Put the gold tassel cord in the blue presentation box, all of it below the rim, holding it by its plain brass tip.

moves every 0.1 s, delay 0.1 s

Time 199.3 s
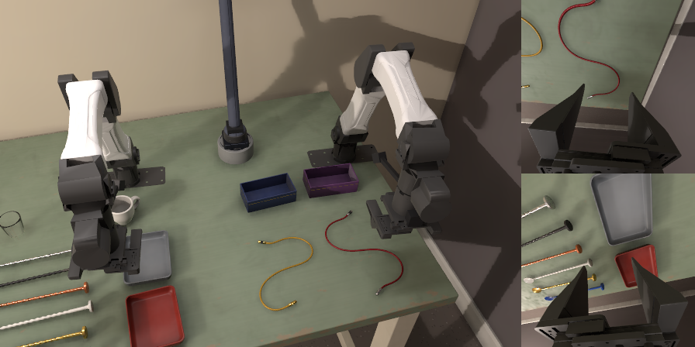C544 R425702394498600497599503514075 L568706417499600497599502514075

hold
L497501497499503500500
L491502491498507501493
L482504483496513501500
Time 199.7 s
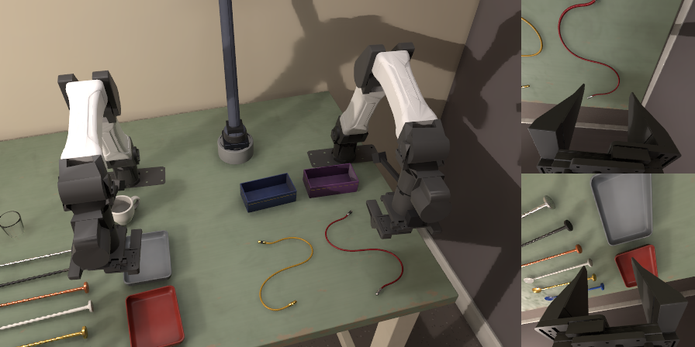C544 R425702394498600497599503514075 L568706417499600497599502514075

L472506474495519502495
L463508466493524503500
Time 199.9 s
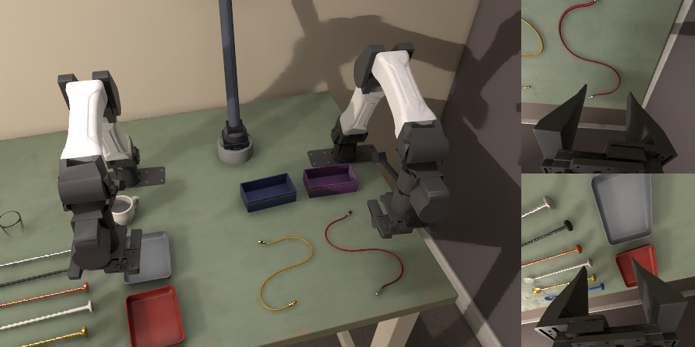C544 R425702394498600497599503514075 L567706417499600497599502512068

L459510462492527504495
L458511462491528504500
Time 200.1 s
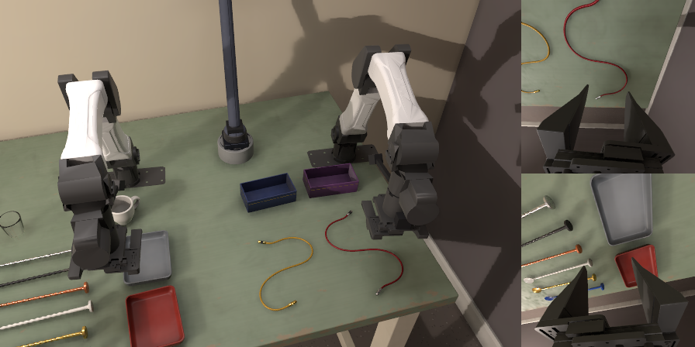C544 R425702394498600497599503514075 L563706415498600496600502502063

L458510464491528504494
L458510465491529504500
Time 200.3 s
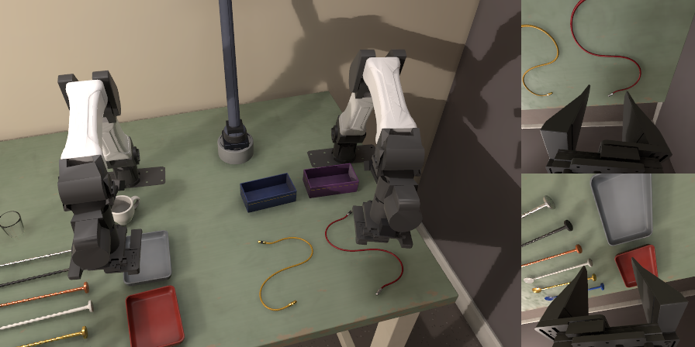C544 R425702394498600497599503514075 L557707410497600493599502490058

L458509464491529504494
L457511464492529504500
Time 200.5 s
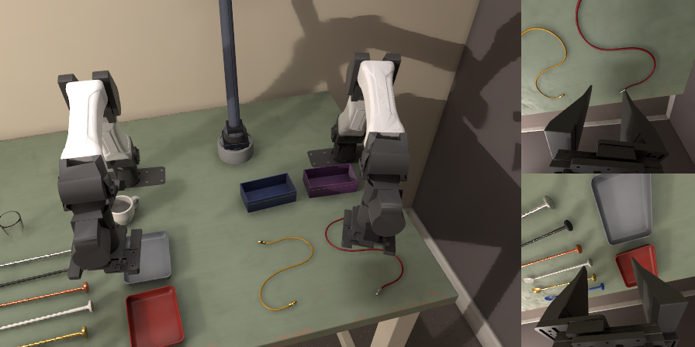C544 R425702394498600497599503514075 L551708407495599490597503477052

L457512465492529504493
L456513467492529504500
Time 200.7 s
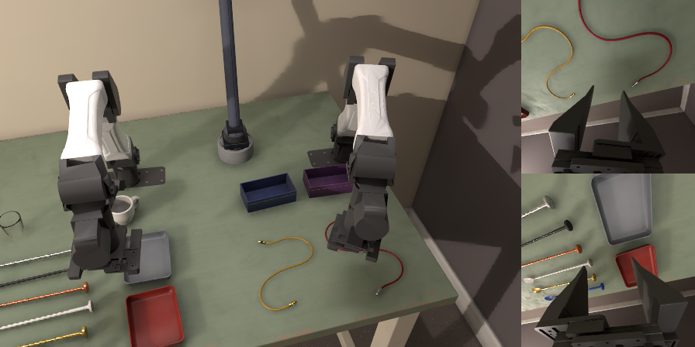C544 R425702394498600497599503514075 L545709403493599488594502465046

L456515468493529504493
L457516468493530504500
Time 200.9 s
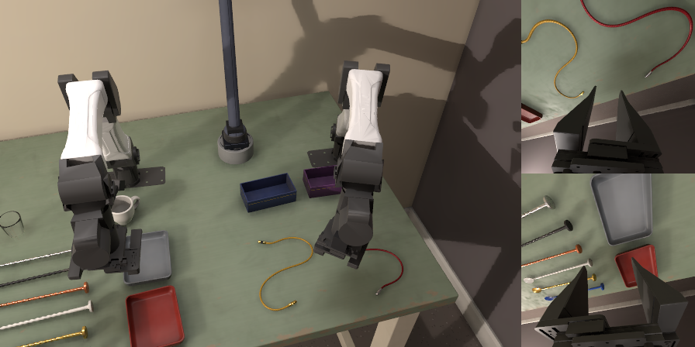C544 R425702394498600497599503514075 L540710399491599486589502454039

L457518467492530504500
L458521467492530504500
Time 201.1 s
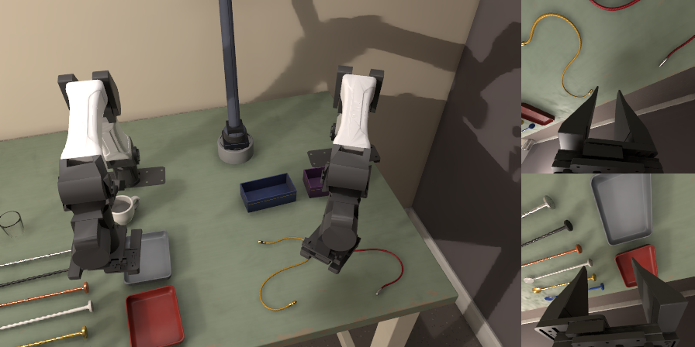C544 R425702394498600497599503514075 L534712395489598485582501443032

L458524468493530504500
L458527468493528504500
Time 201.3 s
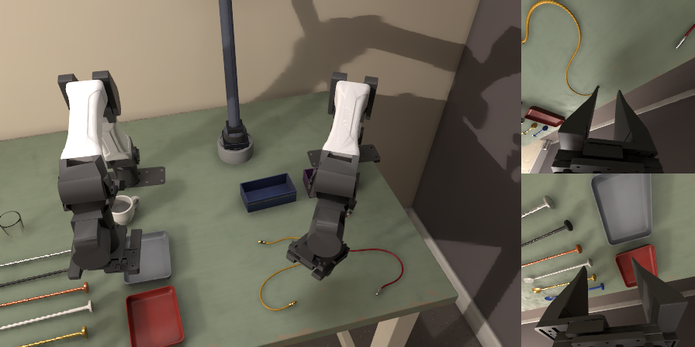C544 R425702394498600497599503514075 L528714392486598484574499433032

L461529470494525504497
L466528475495521504497
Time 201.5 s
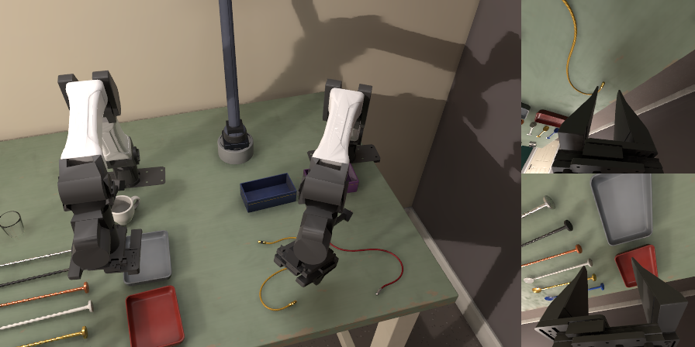C544 R425702394498600497599503514075 L523716388483597483565498424032

L473525480496516503500
L480519484
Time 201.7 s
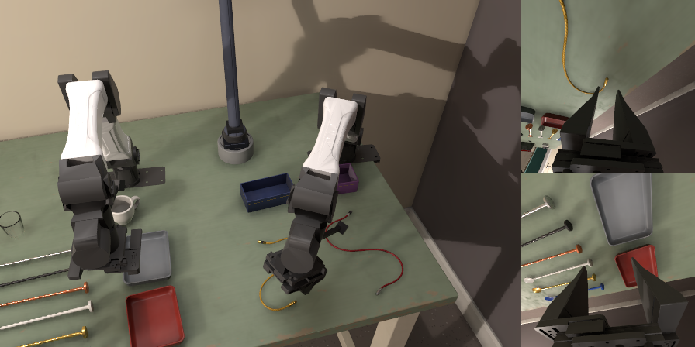C544 R425702394498600497599503514075 L518720385481597483557497418029

L486514488
L489509490
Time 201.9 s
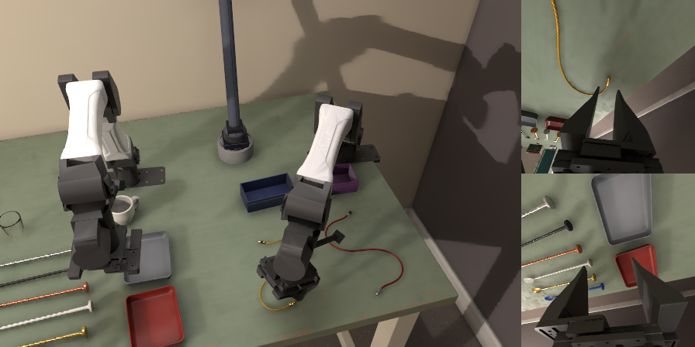C544 R425702394498600497599503514075 L516723383480597483552496415029

hold
L492506493498503502500
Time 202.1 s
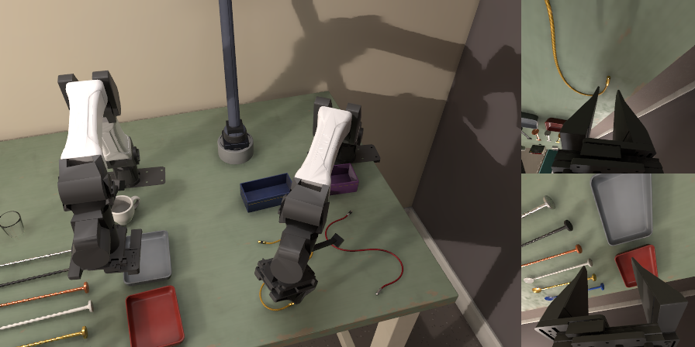C544 R425702394498600497599503514075 L515724382480596483551496414029

hold
hold
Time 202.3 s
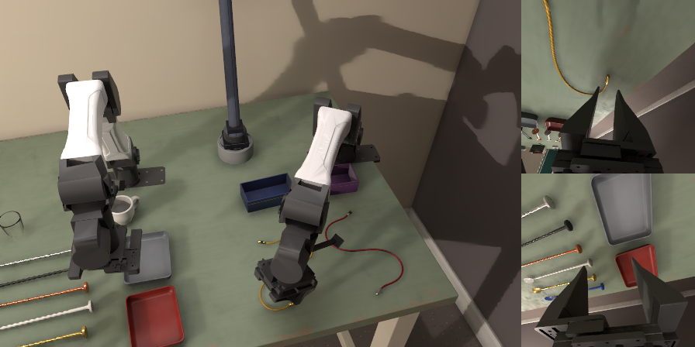C544 R425702394498600497599503514075 L515724382479596482551495414029

L493507496499503502493
L493506498499502502500
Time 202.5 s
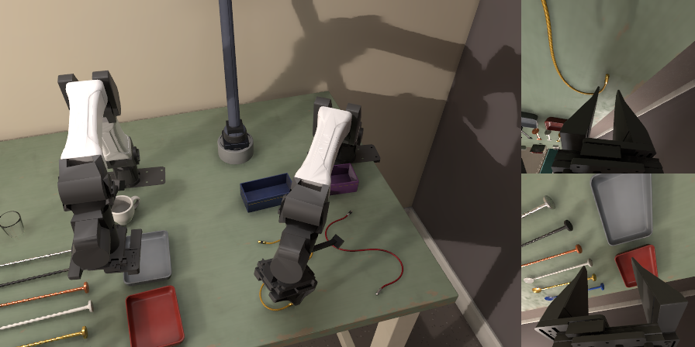C544 R425702394498600497599503514075 L515723382479596482551495414029

L494506501499501502500
L494510502499500502500
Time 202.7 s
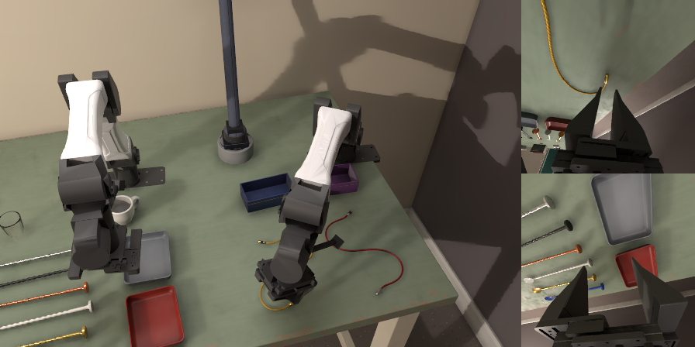C544 R425702394498600497599503514075 L515723381479596482551495414022

L494514504
L494513503
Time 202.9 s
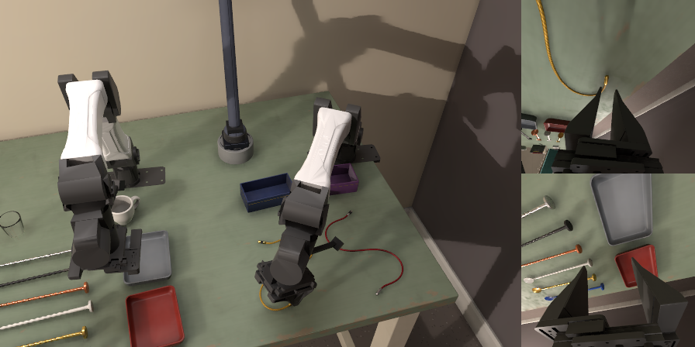C544 R425702394498600497599503514075 L515726382479596482550495414022

L493507499497499503500
L492500496496499503500
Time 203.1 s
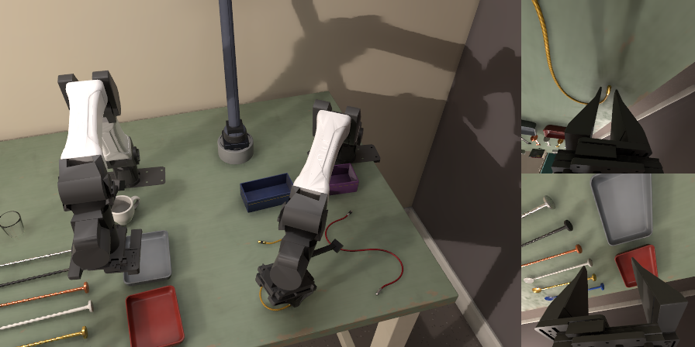C544 R425702394498600497599503514075 L515730383480597485550497414022

L492498495
L492498495496499503478
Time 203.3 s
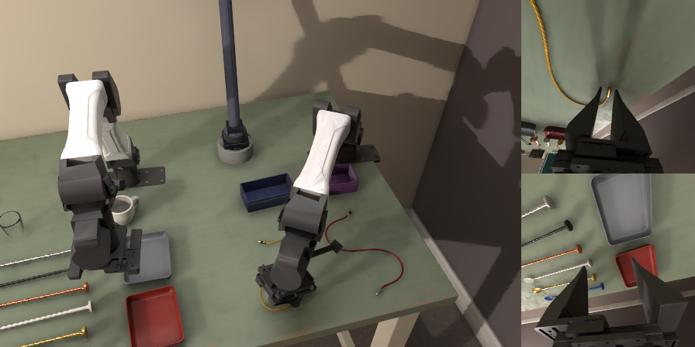C544 R425702394498600497599503514075 L515730383480597484550496414022

hold
hold
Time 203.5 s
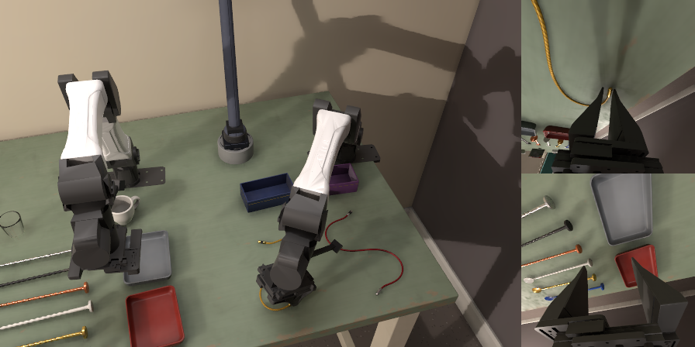C544 R425702394498600497599503514075 L515730384479597485551498414007

hold
hold
hold
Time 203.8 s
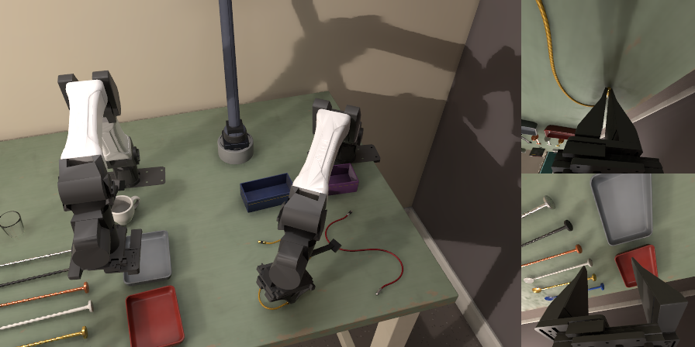C544 R425702394498600497599503514075 L514730384479596484551497414006

hold
hold
hold
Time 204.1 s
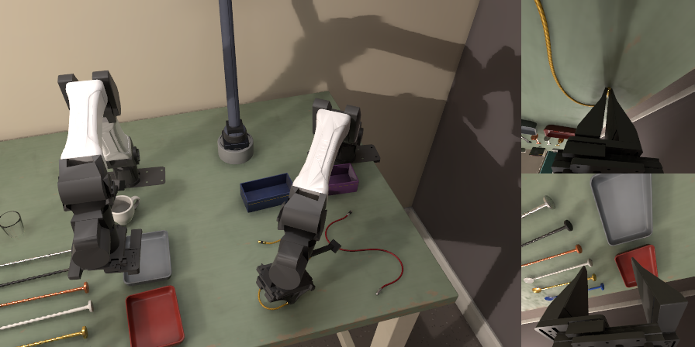C544 R425702394498600497599503514075 L514730384479596484551497414006

L497489495494503500500
L499480496491506498500
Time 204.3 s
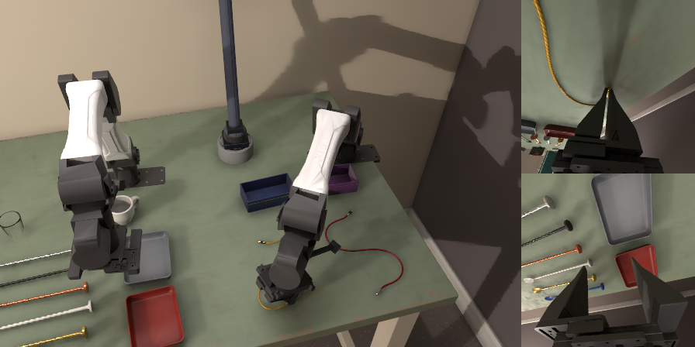C544 R425702394498600497599503514075 L514730383478596483551496414006

L500469497487509495500
L501457498483512493500
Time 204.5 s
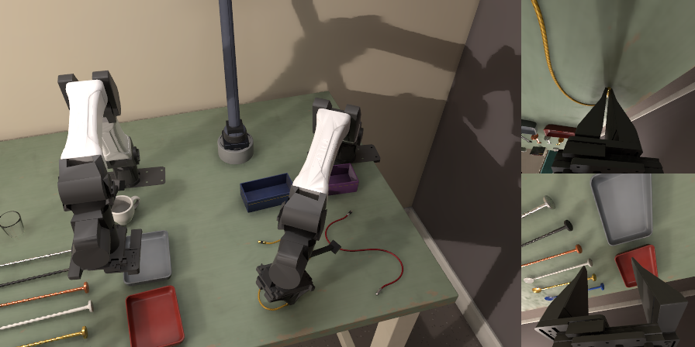C544 R425702394498600497599503514075 L514730383478596482550495414006

L500444498478513492500
L499436497475514492500
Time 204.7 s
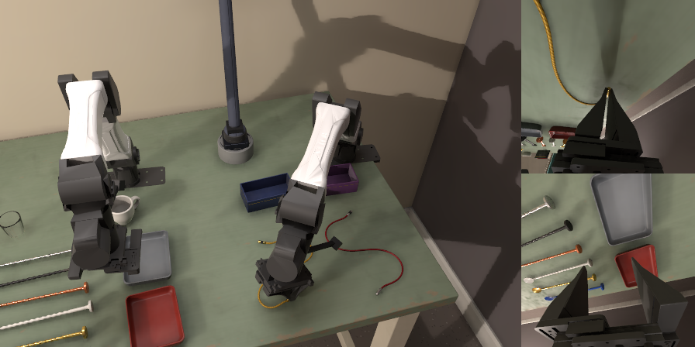C544 R425702394498600497599503514075 L514727385481596480546491412006

L500432498474514492500
L500434499474514492500
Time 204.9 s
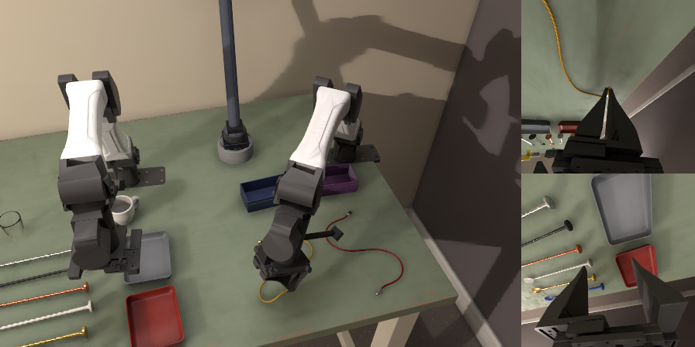C544 R425702394498600497599503514075 L514719386482594472540481410006

L501437502475514492500
L502440506476514491500
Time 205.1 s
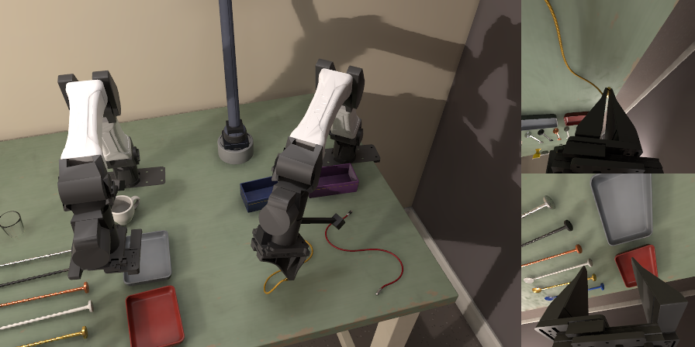C544 R425702394498600497599503514075 L513710386482591463534470411006

L501441509476515491500
L500440510476515491500
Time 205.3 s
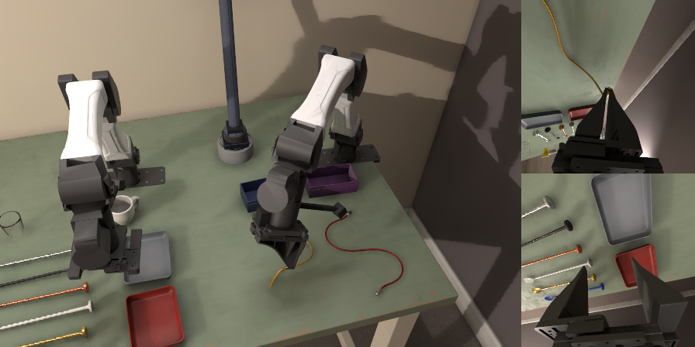C544 R425702394498600497599503514075 L513703388483588456528462412006

L499438511475516491500
L499437512475516491500
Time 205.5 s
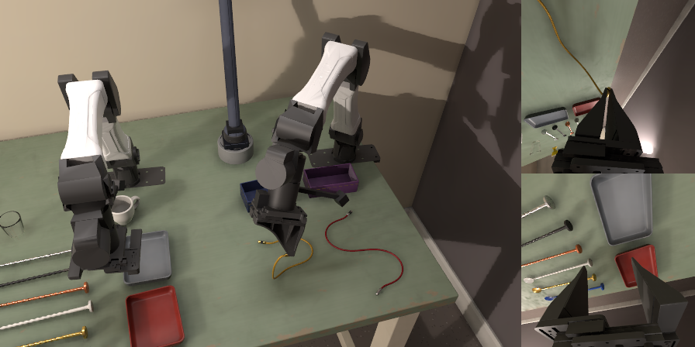C544 R425702394498600497599503514075 L513695391482584449520453414006

L499437513475516492500
L499438514475516492500
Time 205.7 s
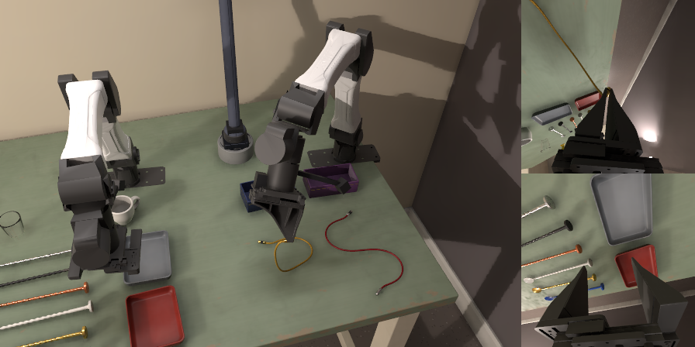C544 R425702394498600497599503514075 L512687393481579442513444418006

L499439515476516492500
L499441517476516492500
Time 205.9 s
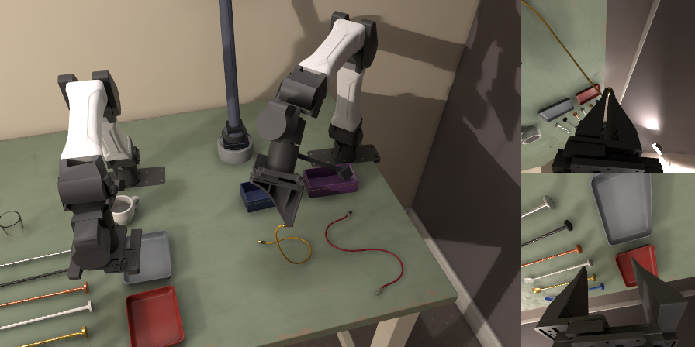C544 R425702394498600497599503514075 L512679396478574436506436424006

L499442519476516492500
L498442522476516492500
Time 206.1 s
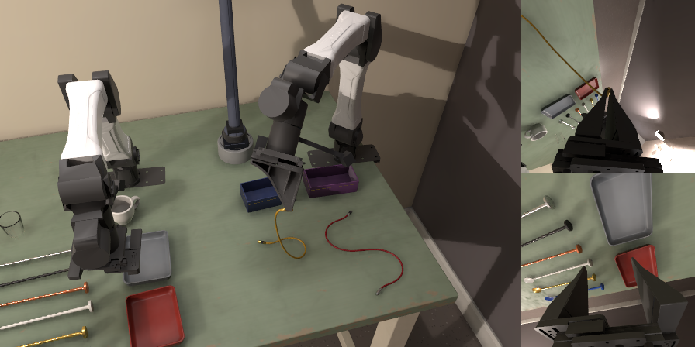C544 R425702394498600497599503514075 L511671399475568431499428430006

L498441523476516493500
L496438524475516493500
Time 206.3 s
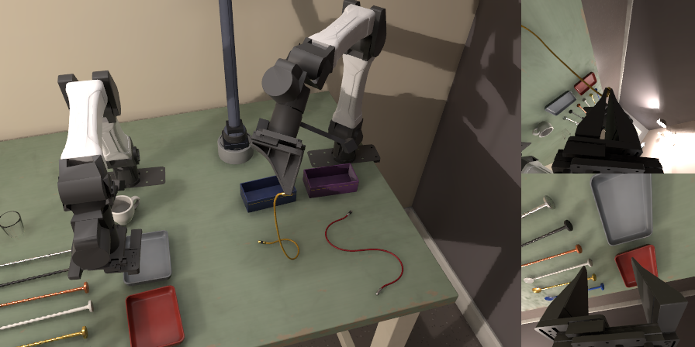C544 R425702394498600497599503514075 L511664403472562426492422438006

L494438524475516494500
L491439525476517494500
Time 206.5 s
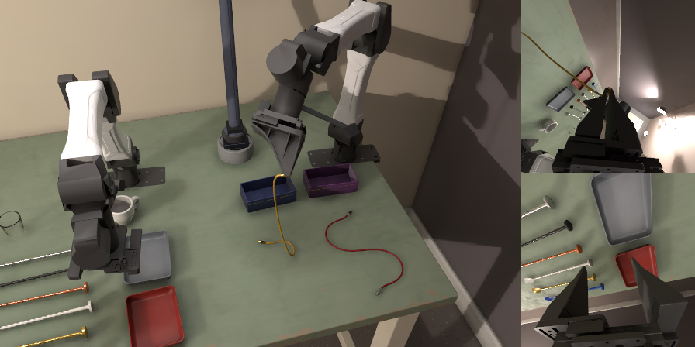C544 R425702394498600497599503514075 L510655407467554423486416447006

L489440527476518495500
L488439528476519495500
